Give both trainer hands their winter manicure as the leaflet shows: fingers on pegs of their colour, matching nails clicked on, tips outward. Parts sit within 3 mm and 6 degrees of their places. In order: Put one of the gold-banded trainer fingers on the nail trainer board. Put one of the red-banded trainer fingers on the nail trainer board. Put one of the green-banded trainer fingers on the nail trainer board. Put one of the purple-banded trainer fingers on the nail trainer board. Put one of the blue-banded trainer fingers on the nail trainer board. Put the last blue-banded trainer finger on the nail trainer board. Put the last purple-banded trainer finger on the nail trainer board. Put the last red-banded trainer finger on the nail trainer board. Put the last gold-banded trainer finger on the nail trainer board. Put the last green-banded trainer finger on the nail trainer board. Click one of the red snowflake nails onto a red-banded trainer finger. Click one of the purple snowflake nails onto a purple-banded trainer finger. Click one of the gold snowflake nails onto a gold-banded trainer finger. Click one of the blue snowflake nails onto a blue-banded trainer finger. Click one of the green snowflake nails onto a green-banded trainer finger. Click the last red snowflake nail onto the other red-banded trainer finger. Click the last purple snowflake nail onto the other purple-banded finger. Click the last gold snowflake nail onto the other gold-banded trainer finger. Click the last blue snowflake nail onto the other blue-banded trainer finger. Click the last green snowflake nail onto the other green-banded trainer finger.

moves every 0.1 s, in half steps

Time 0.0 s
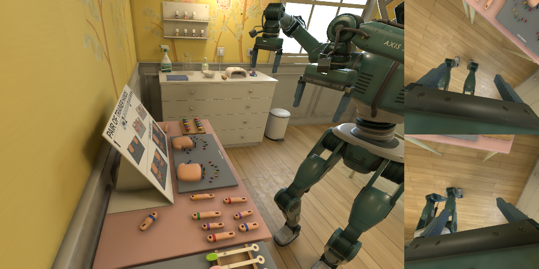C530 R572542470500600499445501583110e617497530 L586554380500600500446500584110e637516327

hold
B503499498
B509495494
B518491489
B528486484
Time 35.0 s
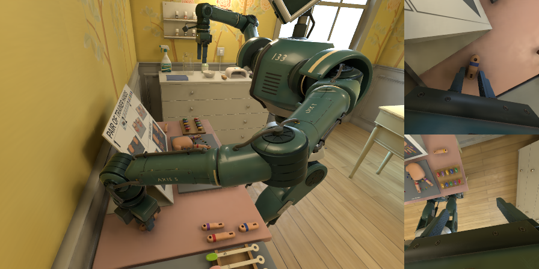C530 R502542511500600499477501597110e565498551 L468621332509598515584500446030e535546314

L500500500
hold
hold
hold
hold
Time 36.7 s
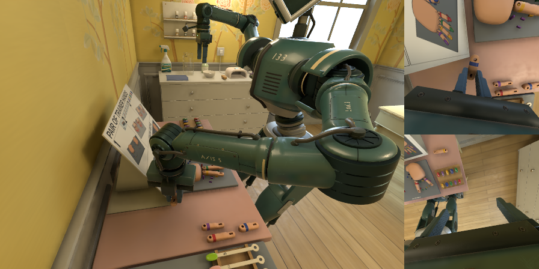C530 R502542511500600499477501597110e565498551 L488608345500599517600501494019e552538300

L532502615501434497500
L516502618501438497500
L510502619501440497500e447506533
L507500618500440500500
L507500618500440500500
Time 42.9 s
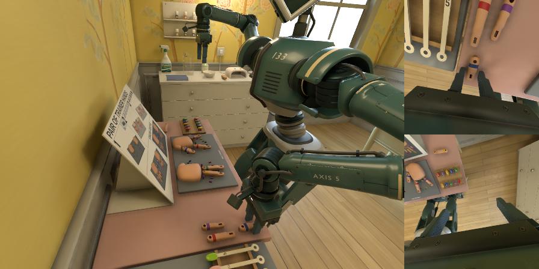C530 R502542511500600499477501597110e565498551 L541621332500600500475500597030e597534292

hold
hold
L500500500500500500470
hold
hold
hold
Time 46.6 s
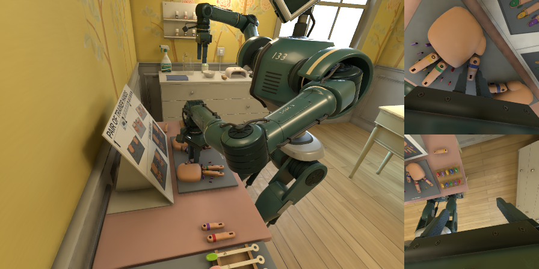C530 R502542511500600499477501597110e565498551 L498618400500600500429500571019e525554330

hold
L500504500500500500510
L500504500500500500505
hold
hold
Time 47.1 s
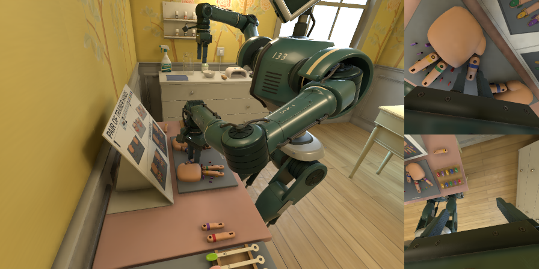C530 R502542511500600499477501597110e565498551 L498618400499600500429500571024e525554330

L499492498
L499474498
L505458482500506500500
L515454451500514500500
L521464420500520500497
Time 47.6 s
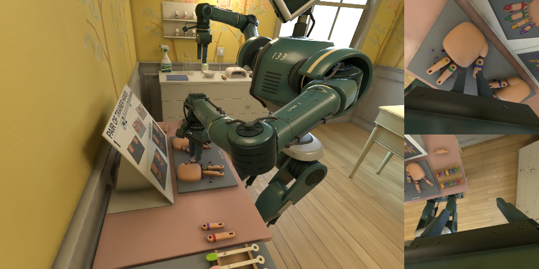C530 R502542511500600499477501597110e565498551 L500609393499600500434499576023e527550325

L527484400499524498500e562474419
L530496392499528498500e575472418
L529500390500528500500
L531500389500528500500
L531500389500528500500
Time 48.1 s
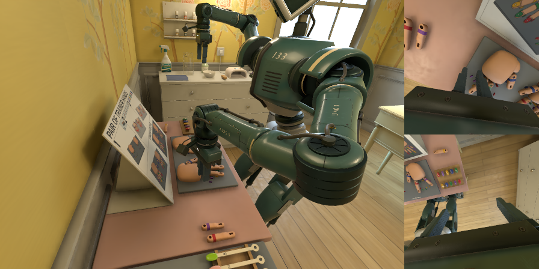C530 R502542511500600499477501597110e565498551 L506608367499600500453500588021e548543304

L529500390499528498500
L529500390499528498500
L528506393500528500500
L525516401500526500500
L519528426500520500500
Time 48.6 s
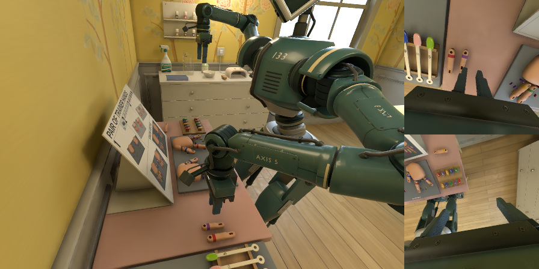C530 R502542511500600499477501597110e565498551 L514610338500600500477500597021e573539293

L510536460
L504532485
L500514496498502501500
hold
L500500500500500500500
hold
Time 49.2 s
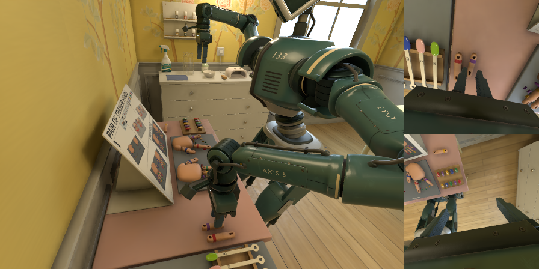C530 R502542511500600499477501597110e565498551 L515616332500600500483500598021e577539293

L500506500
L504512498
L504520498
L501522497e494498501
L500520500
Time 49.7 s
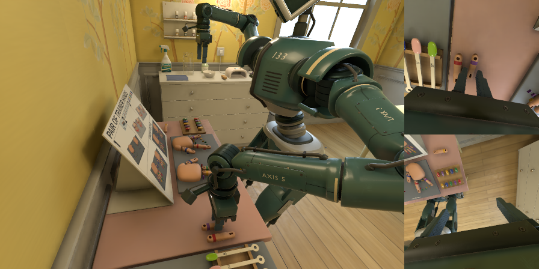C530 R502542511500600499477501597110e565498551 L516619332500600500482500598021e576540293

L498510501
hold
L500502500
L500502500500500500479
hold
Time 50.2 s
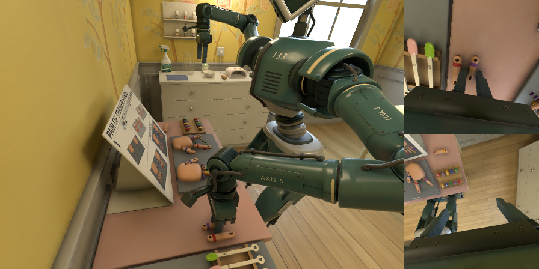C530 R502542511500600499477501597110e565498551 L516621332500600500482500598018e576540293

hold
hold
hold
hold
L502480499
L502460504500502500500
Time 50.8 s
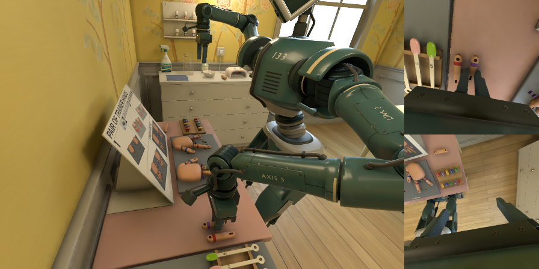C530 R502542511500600499477501597110e565498551 L516618332500600500482500598014e576539293

L499444522500508500500
L499440547499514498500
L500460577499522498500
L498484597500530500500
L497498609500532500500
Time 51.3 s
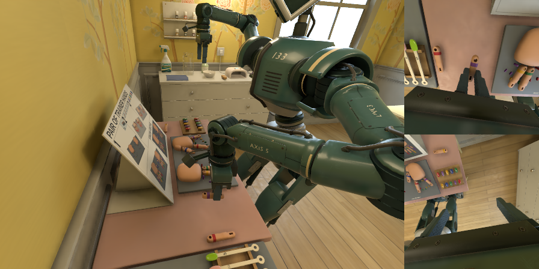C530 R502542511500600499477501597110e565498551 L516608350500600500501500600014e568539294

L497502609500532500500e409514532
L498502606502532499500
L498504597500530500500
L499516566500520500500
L498526534500510500500
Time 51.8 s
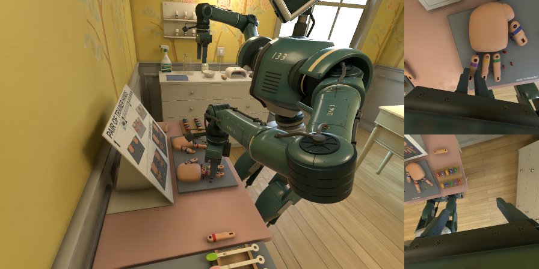C530 R502542511500600499477501597110e565498551 L515611373500600499525501597014e546544305

L499518512
hold
L500500500
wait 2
L500506500
L498510501502502499500
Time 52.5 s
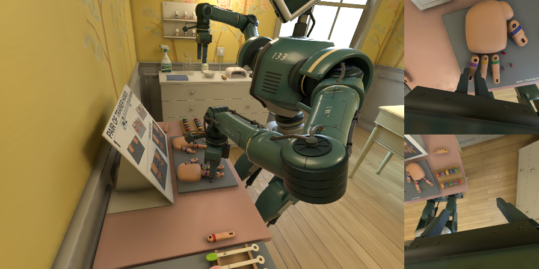C530 R502542511500600499477501597110e565498551 L515613374500600500526500597014e545545306

L498514501
L499518498
L500518500
L498518501
L498514501
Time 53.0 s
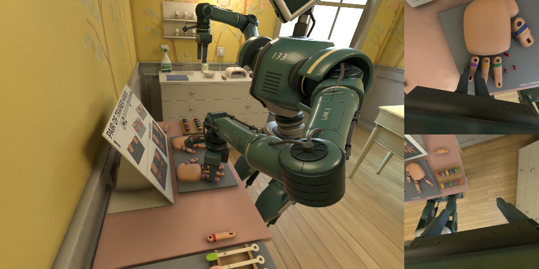C530 R502542511500600499477501597110e565498551 L515617375500600500527499596014e545548306

L497508499
L497504499
hold
hold
L497504499501500502510
L497504499501500502505
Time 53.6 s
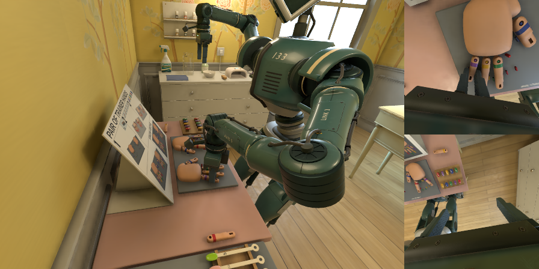C530 R502542511500600499477501597110e565498551 L515618375500600501527499596014e546548306

hold
hold
L502492499
L502470499
L503454479500494500500
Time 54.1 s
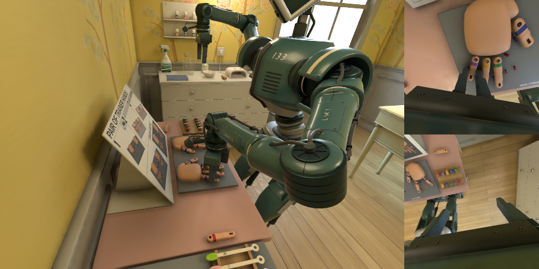C530 R502542511500600499477501597110e565498551 L515617374500600501527499596019e546547306

L509456443500482500500
L516468409500472500508e583464451
L518486391500468500500e601466452
L520496383499466498500
L518500380499464498500
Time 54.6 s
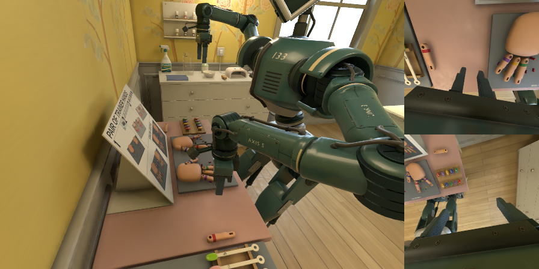C530 R502542511500600499477501597110e565498551 L518608354500600501506499600027e568539294

L517506382500464500500
L516514390500466500500
L514526415500474500500
L507536453500486500500
L503534483
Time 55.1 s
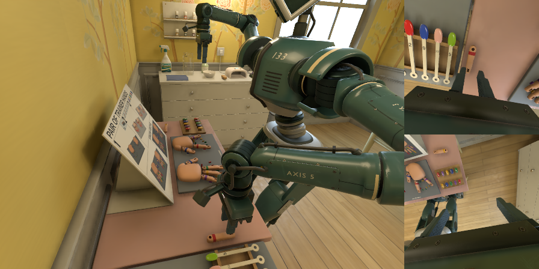C530 R502542511500600499477501597110e565498551 L522612326500600501478499597027e586536292

L500518496
hold
hold
hold
L500508500
L501518497498500501500
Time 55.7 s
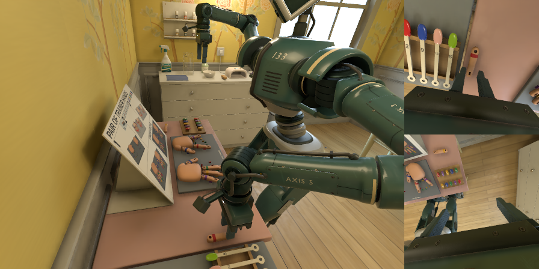C530 R502542511500600499477501597110e565498551 L522616325500600501477499597027e586537292

L503522497
L501522497
L500516500
L500508500
L500502500
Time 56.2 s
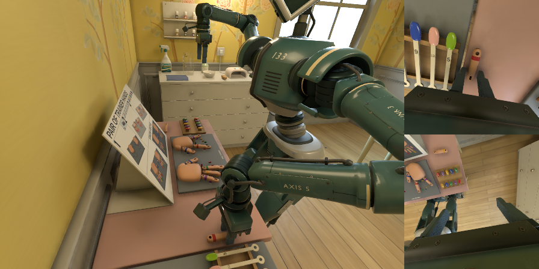C530 R502542511500600499477501597110e565498551 L523621325500600500477500597027e585538292

hold
L500500500500500500473
hold
hold
hold
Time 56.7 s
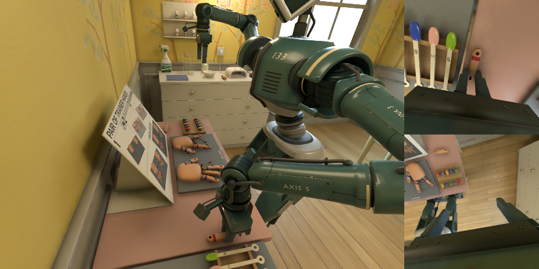C530 R502542511500600499477501597110e565498551 L523621325500600500477500597016e585538292

hold
hold
L500478500
L501456506
L498442529500498500500
L495442557499494498500
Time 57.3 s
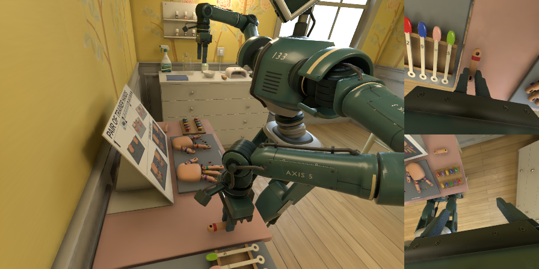C530 R502542511500600499477501597110e565498551 L522612329499600500476500597016e586536292

L491462587499492498500e444502503
L490486608499492498500e418510509
L489500617500492500500
L490502619500492500500
L489502617500492500500
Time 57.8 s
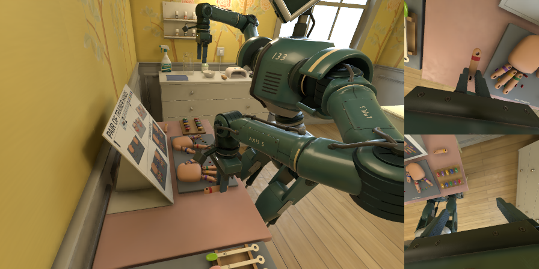C530 R502542511500600499477501597110e565498551 L520608358500600499468501595016e564540296

L488500618502490499500
L488500618502490499500
L489500617500490500500e394524577
L489500615498492501500e400520585
L489504606501492502500e420524585
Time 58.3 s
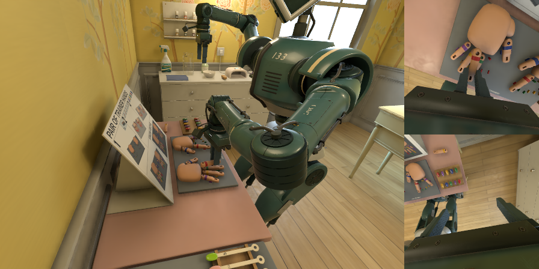C530 R502542511500600499477501597110e565498551 L517608387500600499461501592016e535548314

L493516576501494502500e451526562
L497526541e478520534
L499520513
L499506503502498499500
L500500500
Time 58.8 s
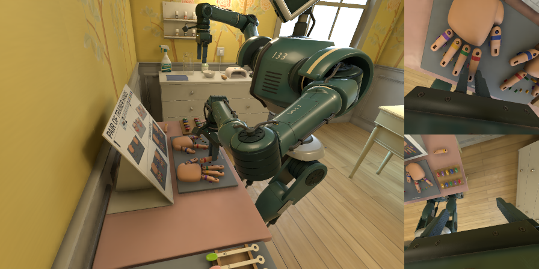C530 R502542511500600499477501597110e565498551 L516612398499600499458500591016e529552324

L500500500500500500500
hold
L500504500
L500510500
L500514500
L500516500
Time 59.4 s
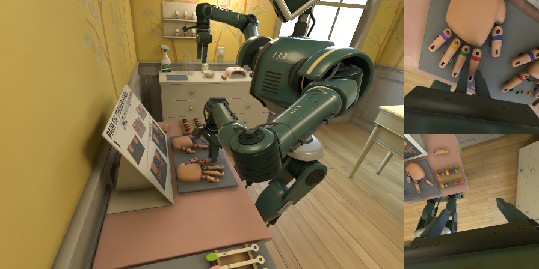C530 R502542511500600499477501597110e565498551 L516614398499600500458500591016e529553324

L500518500
L499518498
L500514500501500502500
L500510500
hold
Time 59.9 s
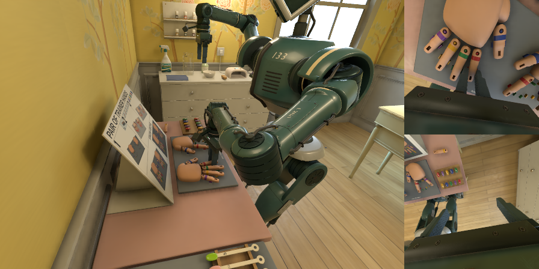C530 R502542511500600499477501597110e565498551 L516618398499600500458500591016e530555324

hold
L499504498500500500510
L499504498500500500505
hold
hold
L501492497
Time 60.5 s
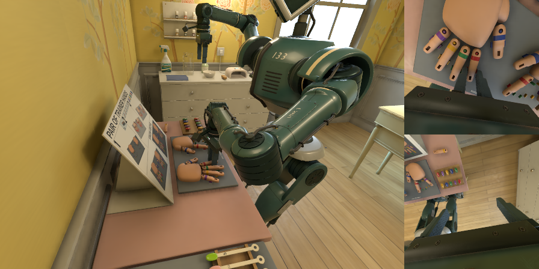C530 R502542511500600499477501597110e565498551 L516618398499600500458499591021e530555324

L501470497
L502450479
L506442447
L511448414e556452424
L516460394
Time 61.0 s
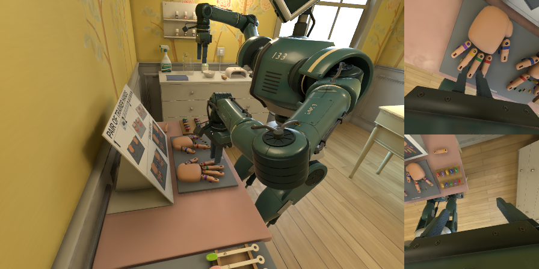C530 R502542511500600499477501597110e565498551 L518605384498600500458499591021e536547314

L516468385
L516472385
L515472383499500498500
L515472383
L515472383501500497500
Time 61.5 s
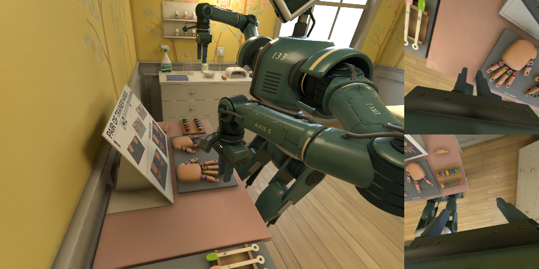C530 R502542511500600499477501597110e565498551 L522597353499600500458500591021e566538295

L515472383
L513472384500500500500
L514472386
L513476402
L510484430
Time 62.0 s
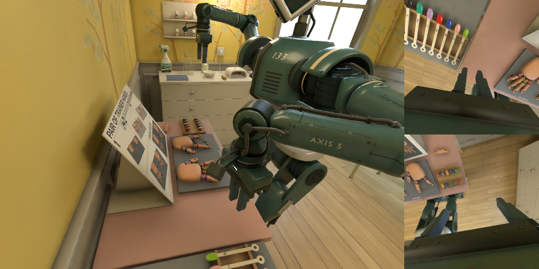C530 R502542511500600499477501597110e565498551 L525590324500600500458500591021e593532291

L505490458
L501496482
hold
hold
hold
hold
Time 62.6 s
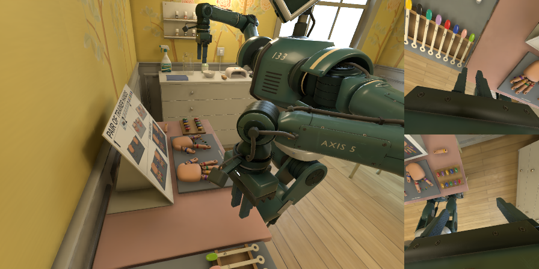C530 R502542511500600499477501597110e565498551 L525589320500600500458500591021e596531292

R498504501498504501500
R495512502496512500500e498512505
R491520504493518499500e494524511
R487528501490524498500e490536516
R484536499488532499500e486546517
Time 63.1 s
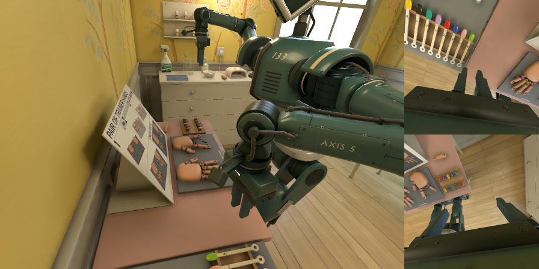C530 R500547511500600493493507600110e564503553 L525589320500600500458500591021e595531292

R479544497486536498500e480558518
R475550489484538494500e473562517
R471556480485542491500e462564513
R466560469489542490500e451566509 L500500500
R466562458491542489500e442564502
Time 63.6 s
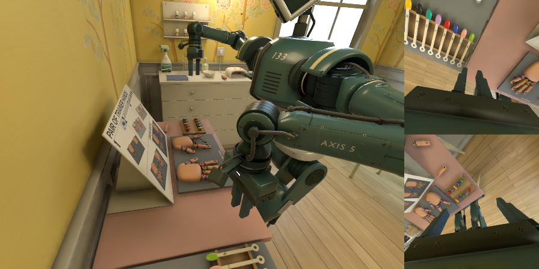C530 R492561506502598480531518593110e555519557 L525589320500600500458500591021e595531292

R464560450494540487500e437556498
R463556442498538486500e429546488
R465554437502538486500e424542482
R468548435506536489500e425530475 Le500500500
R471542436509532491500e428516471 Le500504500
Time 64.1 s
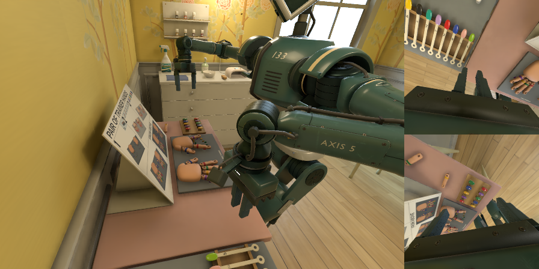C530 R484574491507597479560513579110e536532553 L525589320500600500458500591021e596531292

R470532439514530496500e427506470
R473528444515528500500e432500467 Le502500499
R477524453516524501500e441492467
R481520463516522501500e448486469
R482514471515520504500e457484469 Le500502500
